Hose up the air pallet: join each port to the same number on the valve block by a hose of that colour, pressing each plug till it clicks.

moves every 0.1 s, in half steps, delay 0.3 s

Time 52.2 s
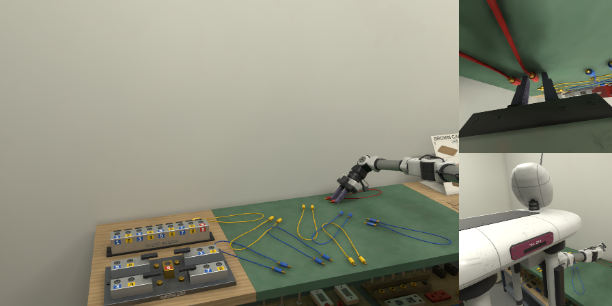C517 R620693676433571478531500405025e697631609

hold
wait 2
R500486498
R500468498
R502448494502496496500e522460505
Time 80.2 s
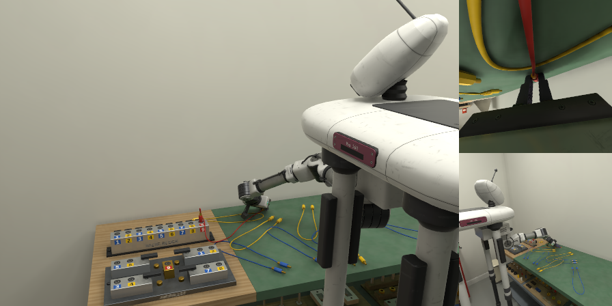C517 R537694660538564567413500549012e582615576

hold
R500484498
R498464496498502500500
R496440492496506504500
R494424488492514506500
R491420478486522508500e494458496
R485426466482526512500e486460496
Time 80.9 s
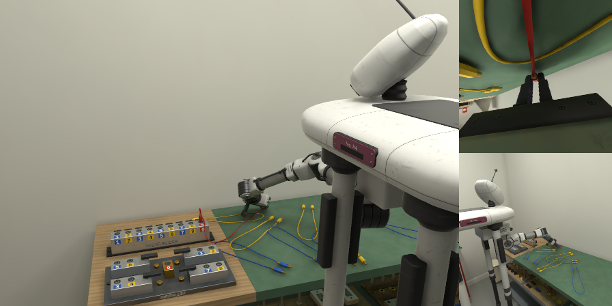C517 R537691659538564566413501550012e583613576

R479436455482528514500e484466496
R477446445482530514500
R472462435484530514500
R468476429484530516500
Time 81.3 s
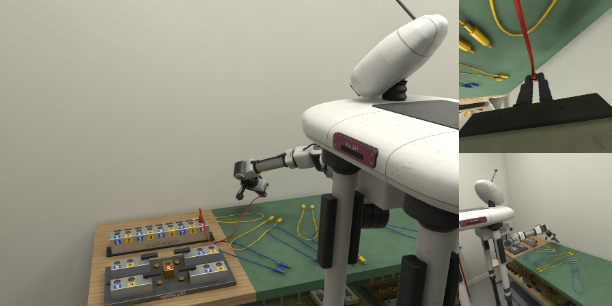C517 R535674655542573554421500561012e582604576

R466488425484530518500
R466494423486532518500e496500500
R466500423486532518500e500502500
R466502423489530520500e508502502
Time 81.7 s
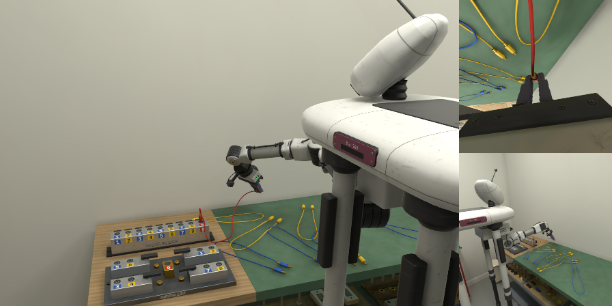C517 R528664639543584533439500579012e580600575

R468502425491530520500e516506502
R468502425491530522500e518508504
R466504423491530522500e520512503
R464504423493530522500e522514503
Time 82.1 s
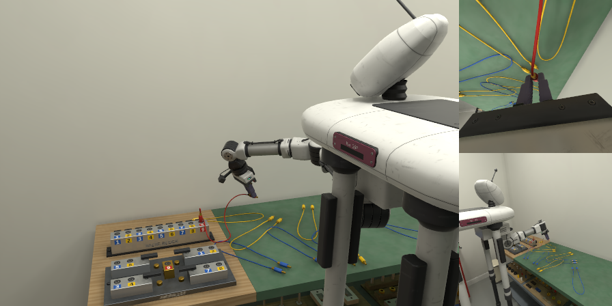C517 R521664622536592517458500591012e582600575

R464502423495530522500e526512501
R464502425495530524500e526510501
R462502427497530524500
R456500429497530524500
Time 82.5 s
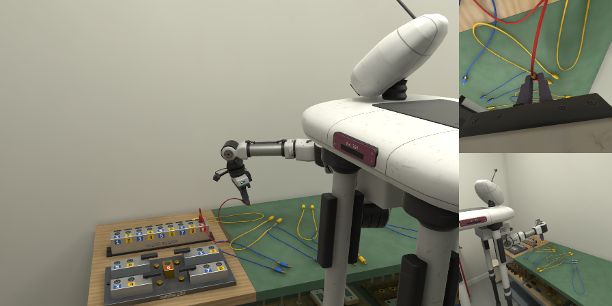C517 R513664605523597505480500598012e587602576

R450502433499530522500
R444500437501528522500
R438500442503528524500e492506500
R435500448503530524500
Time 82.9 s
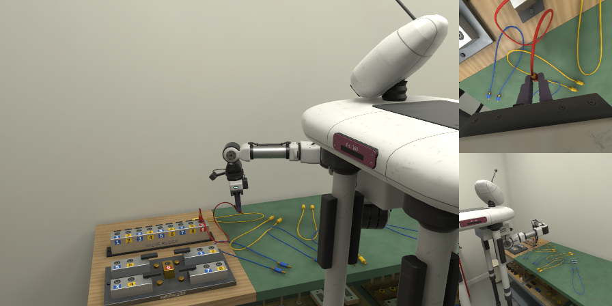C517 R506664591508600500500500600012e590605576

R433500452505530522500
R429500458507528522500
R425500462507528522500e464506499
R423500464509528522500e458500497
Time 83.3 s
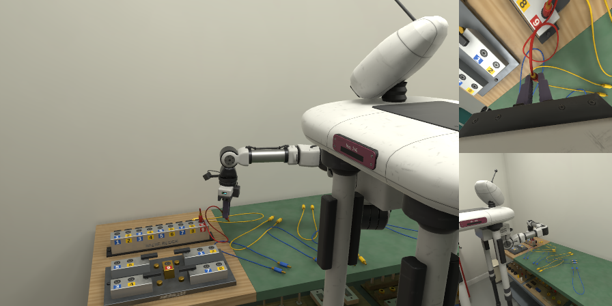C517 R491664577489599503525500597012e587608576

R425500464511530522500e448498493
R427500460511530522500e444502492
R431500454511528520500e442500490
R435500450512528518500e436496486
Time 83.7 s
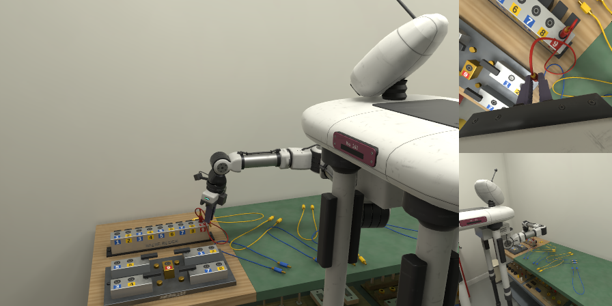C517 R475664569475596513546500589012e577608576

R440502442514530518500e427496480
R448500435516530518500e421498474
R456502429516530518500e421500470
R464504425516530516500e419498464
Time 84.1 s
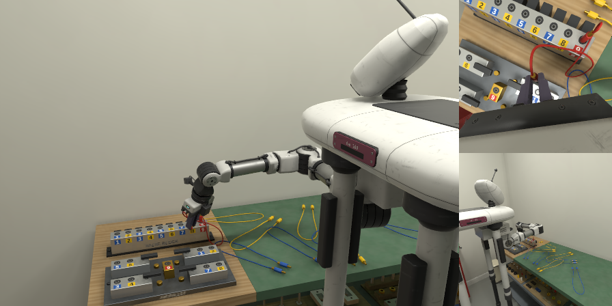C517 R462664560468591525562500579012e566608573

R470506421516528514500e413498454
R472510423516524512500
R476518437510516508500
R483526454504508504500
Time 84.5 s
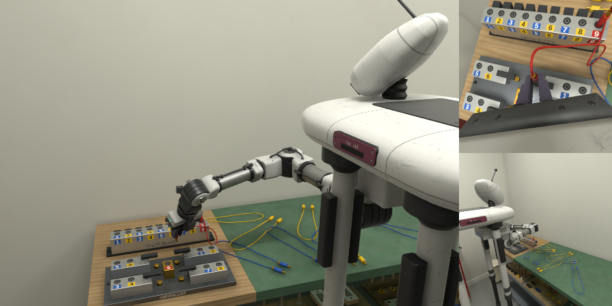C517 R452665545465583544578500562012e549607567

R493528476
R498520494
R500510500500500500500
hold
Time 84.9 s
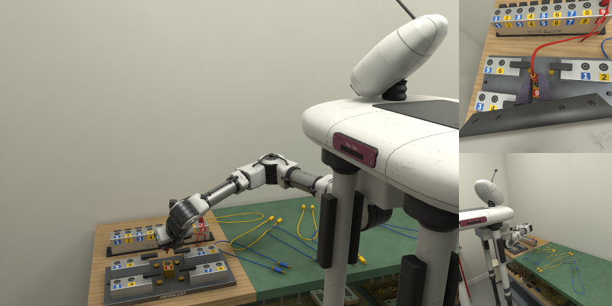C517 R446670531466576555586500552012e533611557

hold
hold
hold
R500502500
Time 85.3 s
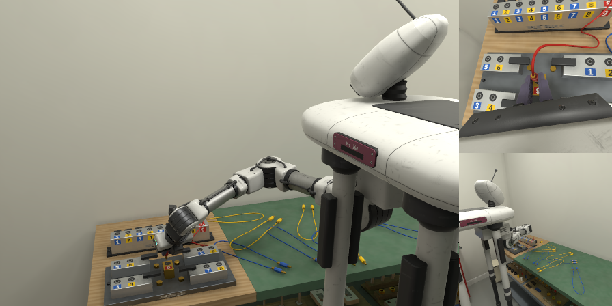C517 R446671530466576555586500552012e533612557

R500508502
R502512504500502498500
R502512504498502498500e498498502
R502510502498500498500
R502510500
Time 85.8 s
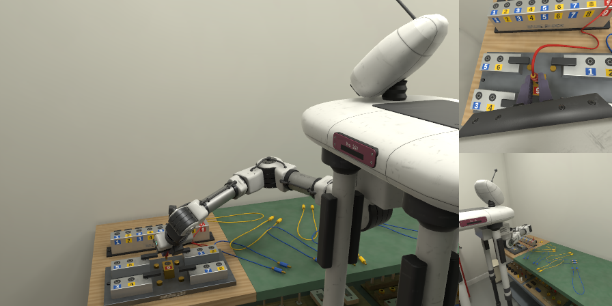C517 R447673531467576555586500552012e533613557

R500510500
R500510500
R500510500
R500510500
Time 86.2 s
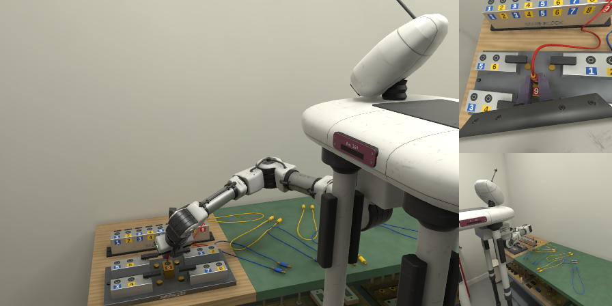C517 R447675531468577555586500551012e533613557

R500510500
R500514500
R500516500
R500518500
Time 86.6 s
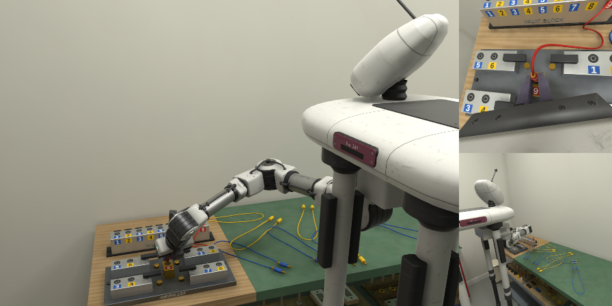C517 R447677531468577555586500551012e533614557

R500516500
R500520502
R500524502
R500526502
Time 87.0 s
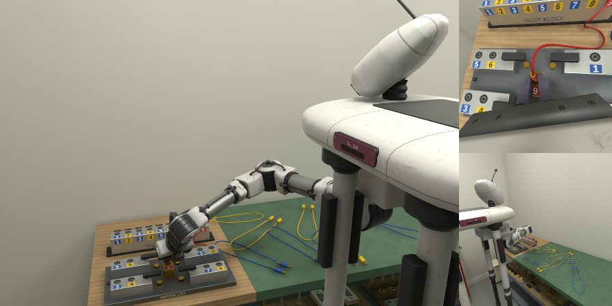C517 R447678531467577555586500551012e533615557

R500530502
R500528500
R500530500
hold
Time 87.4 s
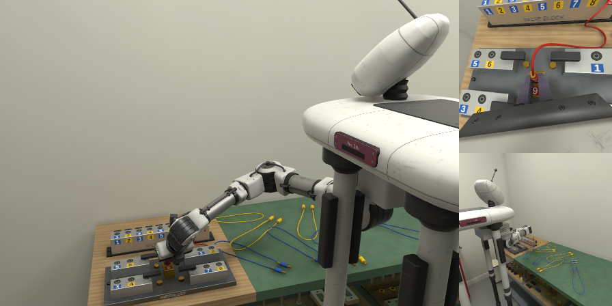C517 R447680531467576556586500551012e533616557

R500528502
R500522502e500502500
R500518500
R500512500
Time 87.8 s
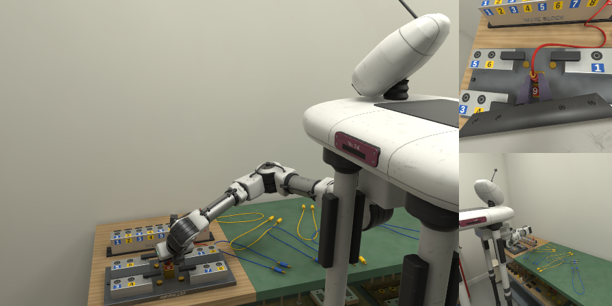C517 R447680531467575557586500551012e532617556

R500508500
R500504500
R500500500
R500498500
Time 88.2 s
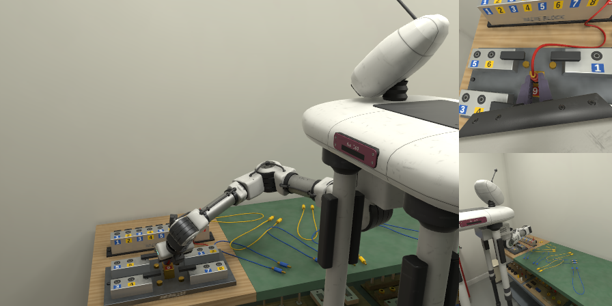C517 R447680531467576556586500551012e532616556

hold
hold
R500498500500500500513
hold
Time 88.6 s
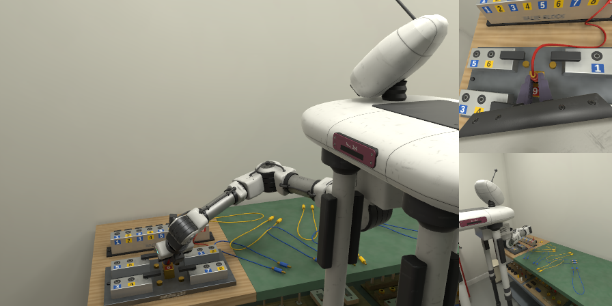C517 R447680531468577555586500551012e533616557

hold
hold
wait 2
R504496494
R508484486
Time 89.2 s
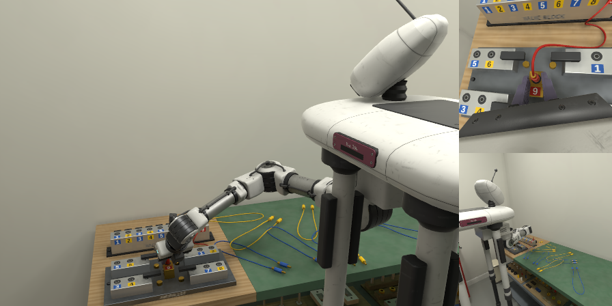C517 R447679531468577555586500551025e533616557

R513470478498498500500
R517462472496494498500
R519462477494492496500
R522472493494488494500
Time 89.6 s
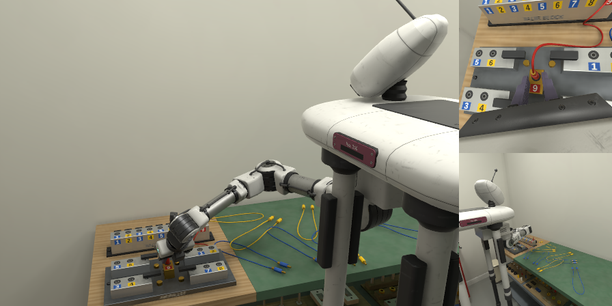C517 R448677529468577554586500551025e533615557

R528484513490484492500e547478533
R537490533486476488500e571480546
R543494545484472484500e581492548
R545498549484472484500e585496544
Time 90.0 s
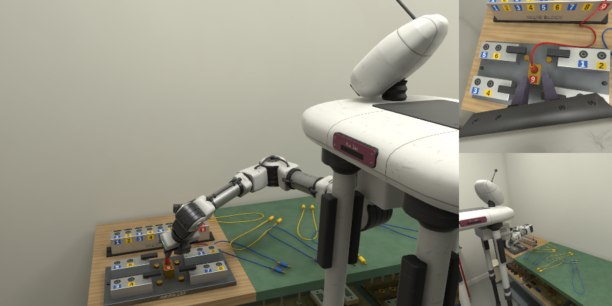C517 R453670526466581548581500558025e536612559

R543500549484472482500
R543500551484472482500
R541498551486472482500
R541500549487472480500
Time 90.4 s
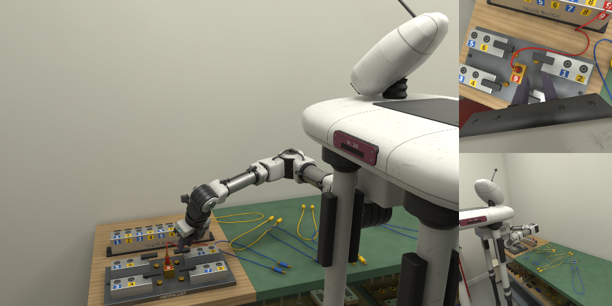C517 R462669535467589531568499574025e552609569

R541502549489470478500
R543502549489470478500e540494509
R543502551489472478500e534494507
R541500551491472478500e522492503
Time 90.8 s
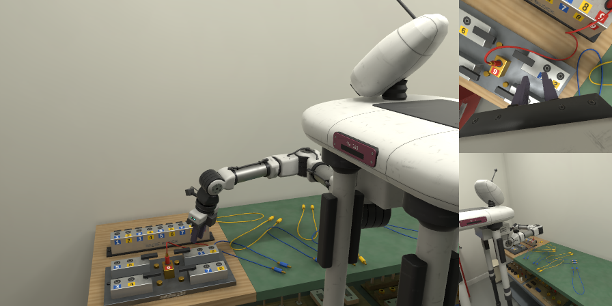C517 R471668546475596515550500587025e567610574

R541502549493472478500
R541502549495472478500
R541500551495472478500
R543504549497470476500
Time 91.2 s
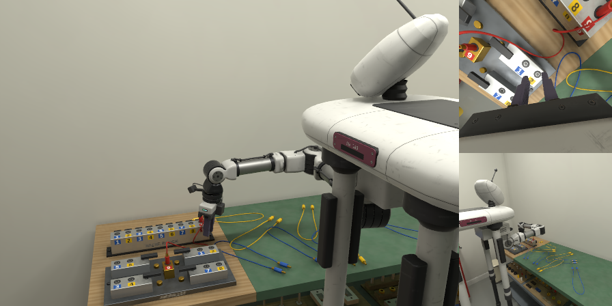C517 R480669557489599504530500595025e574609575

R543504549499470476500
R541504549499472476500e494482498
R541504549501472476500
R541504549503472476500
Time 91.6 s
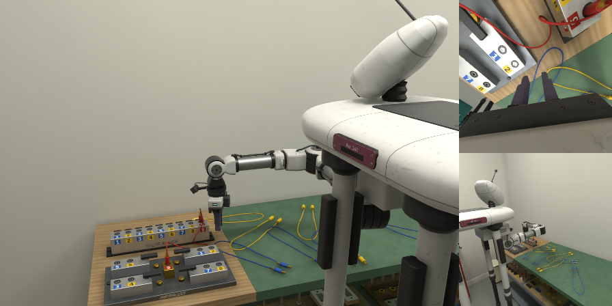C517 R490669568505600500508500600025e576608575

R541506549503472478500
R541506551505470478500
R543506551505470476500
R541506549507472478500e498484498
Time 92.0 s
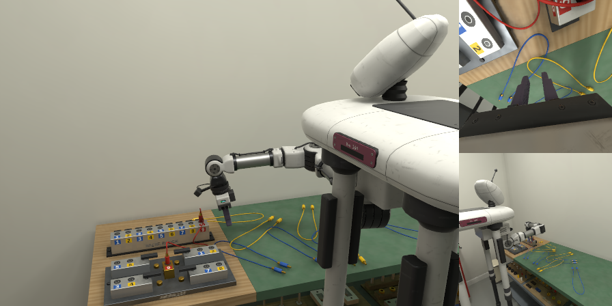C517 R499670579523597503486500599025e575605575

R541508549509472478500e500482498
R541508549509472478500e502482498
R541506549511472480500e506488500
R541506549511470480500e512488500
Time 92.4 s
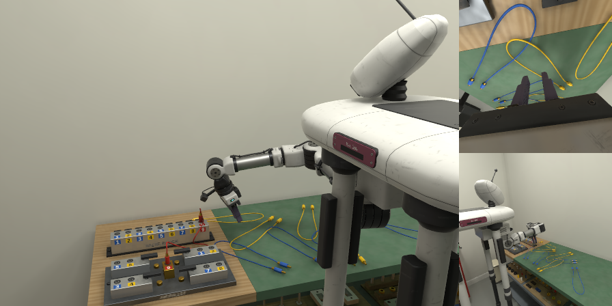C517 R508671590536592514465500593025e575603575

R541508547513470480500e512488500
R541510549514472482500e514486500
R539510549516472484500
R539512549516470484500
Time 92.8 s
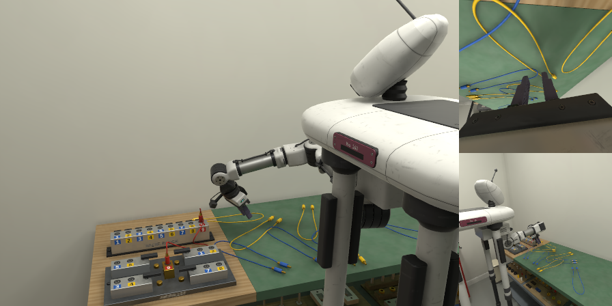C517 R517673600545584530445500583025e577600575

R541514549516470484500
R543518551518472484500
R539522549516478488500
R533528543510486494500
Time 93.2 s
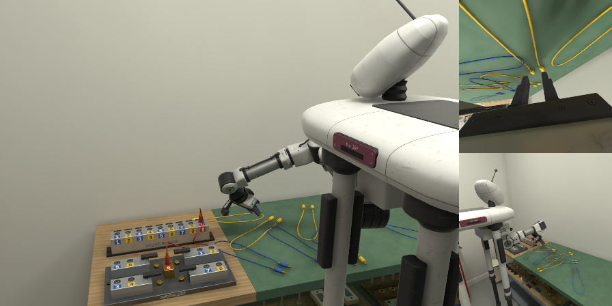C517 R526676611547573549428500569025e581598575

R527528533504492496500e512506502
R519522522
R506512512
hold
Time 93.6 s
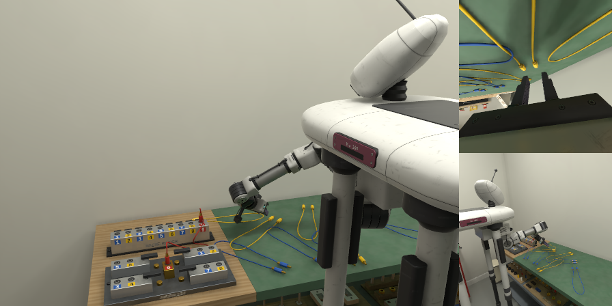C517 R534681621544565562418500558025e586598575

hold
hold
R508504510
R517508522
R523516533
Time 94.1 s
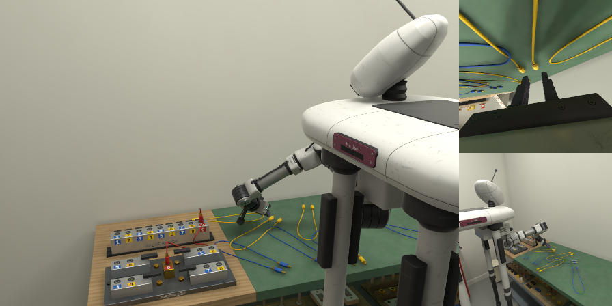C517 R535684623544564563418500557025e586599575

R525522539
R523528533
R517530522
R508526514
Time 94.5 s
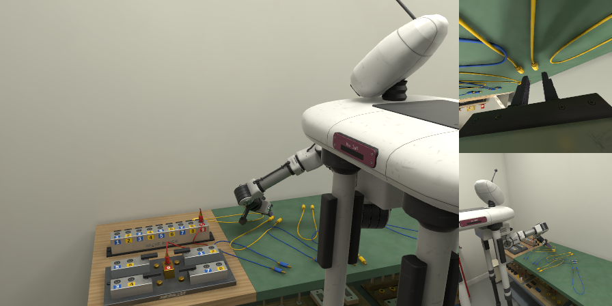C517 R538686627544564563418500557025e588600576

R504518506
R502512502
R500508502
hold
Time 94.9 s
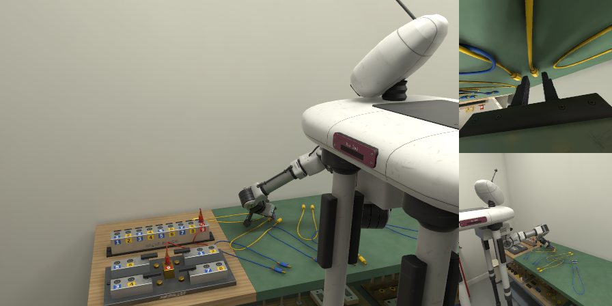C517 R542692633544564563418500557025e590605576

R500500500
R500500500502500500474e494496500
R500500500e494496500
R500500500500500500500e496498500
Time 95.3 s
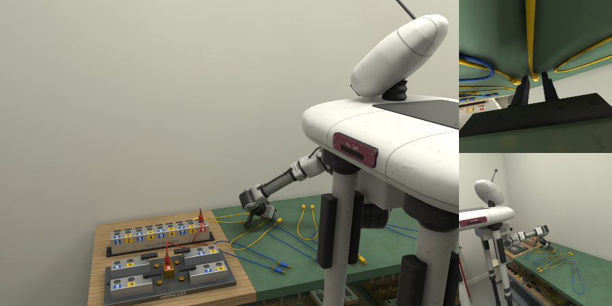C517 R542694633544564563418500557025e589606576

hold
hold
hold
R500484500
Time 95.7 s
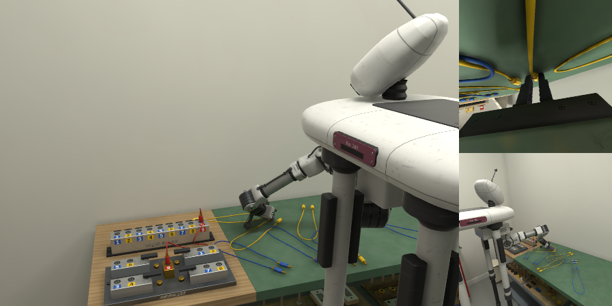C517 R542694633544564563418500557013e589605576

R500466500
R500446500496504504500
R500430498492508506500
R500418498484512512500e524452491
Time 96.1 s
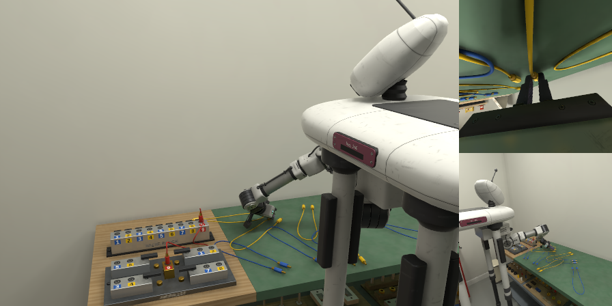C517 R542690633544564563418500557012e590603576

R500414496478516517500e526450489
R498412494476520519500e524460489
R496414490477520521500e524466489
R496418488477520523500e524466487
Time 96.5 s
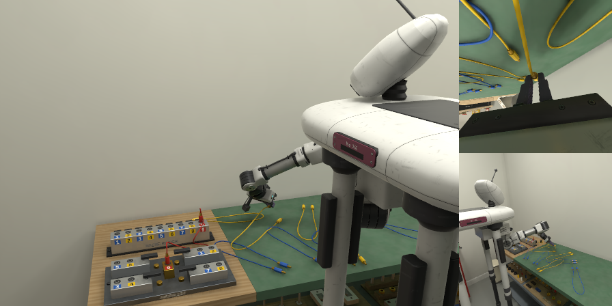C517 R542673633543574552423499564012e595593574

R496418486479518525500
R496418484479518525500
R494420484479518525500
R492422482479518525500
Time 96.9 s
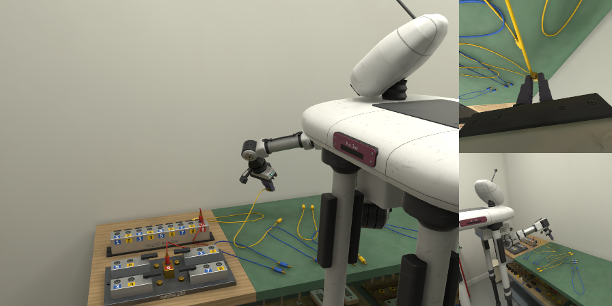C517 R541657631537586534432499574012e599587572

R491424478481518527500e518480490
R491424476483518526500e516478490
R491424476483518526500e518482490
R491426476483518528500e520488491
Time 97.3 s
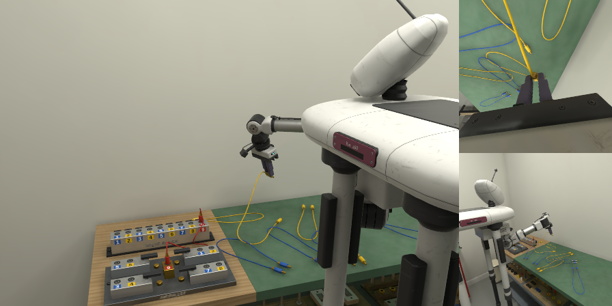C517 R539637626520597514445500583012e604582570

R489428476485518530500e522490491
R491430476485518530500e524490489
R491428478487516530500
R489428478487516530500
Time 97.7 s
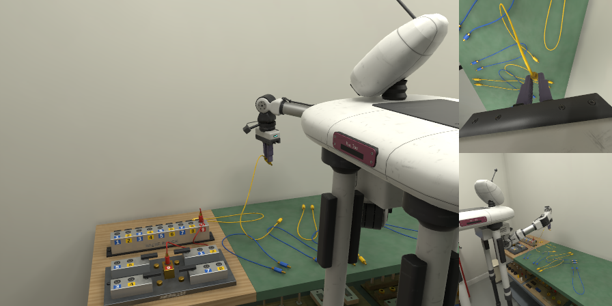C517 R538622622503600502455500589012e607580568

R489430476489516530500
R491432476489518532500e534494487
R491430476489516532500e534496487
R491430478491516532500e534498487
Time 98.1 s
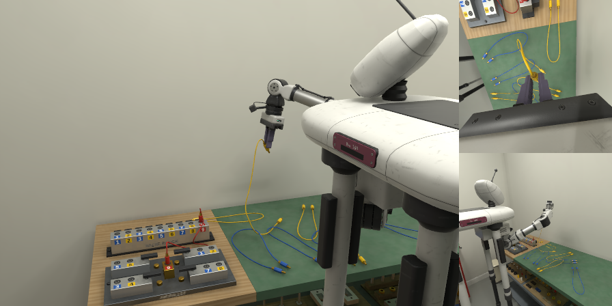C517 R535607617480598493467500594012e612578566

R491432478493516532500e538502487
R489432478493516534500e536512491
R489432478495516534500e532530499
R491434478495514534500e532530497
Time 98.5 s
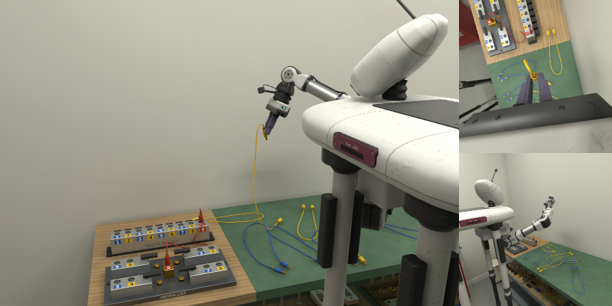C517 R533589611453588491481500598012e622577563

R491434478495514534500
R491434478497516534500
R491434478499516534500
R491434478501514534500e536514485
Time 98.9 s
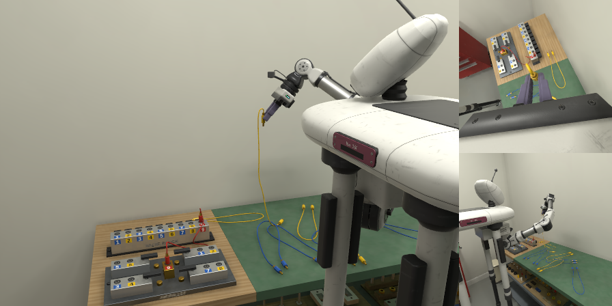C517 R532577607434575494491500600012e627581562

R491434480501514534500e534510483
R491434480501514534500e532514483
R491436480503514536500e530516485
R493436480503514536500
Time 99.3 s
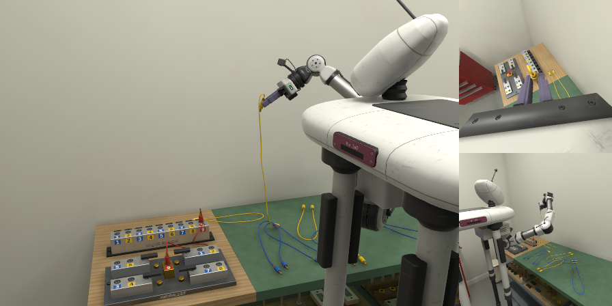C517 R530562602417556503503500600012e635584559

R493436478505514534500
R491436478507514534500
R491438480507514532500e524500481
R494444482505510526500e518488482
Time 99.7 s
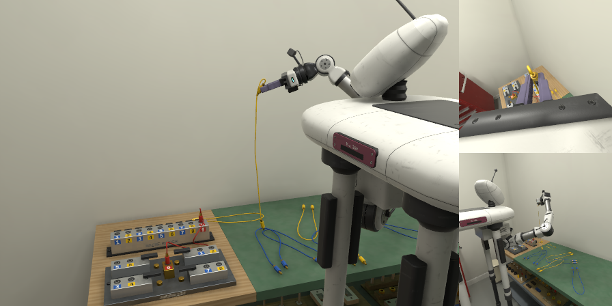C517 R528546597406530515516500599012e642588555

R496450482504508518500
R496464486502504510500
R496476492500502506500
hold
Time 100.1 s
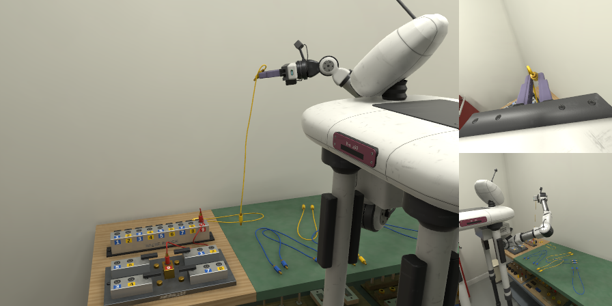C517 R526535593403512523523501597012e645587552

hold
hold
R500500500
hold
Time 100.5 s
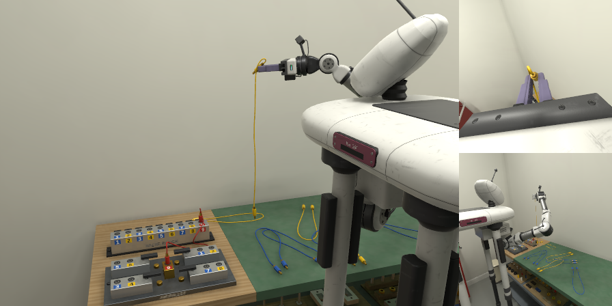C517 R526531592403508525525501597012e646584551

hold
hold
hold
hold
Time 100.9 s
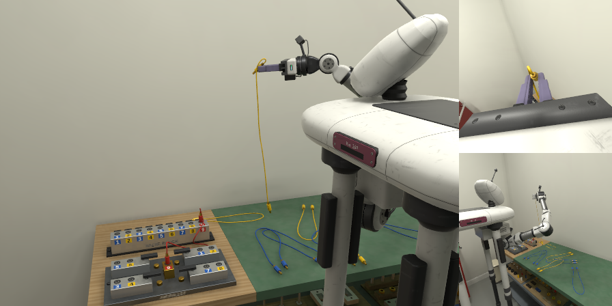C517 R526531592403509525525501597012e646584551

hold
hold
hold
hold
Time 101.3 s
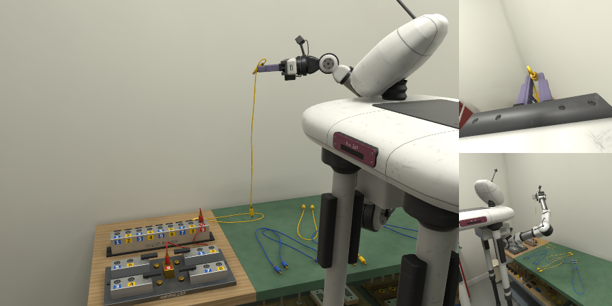C517 R526531592403509525525501597012e646584551

hold
hold
hold
hold
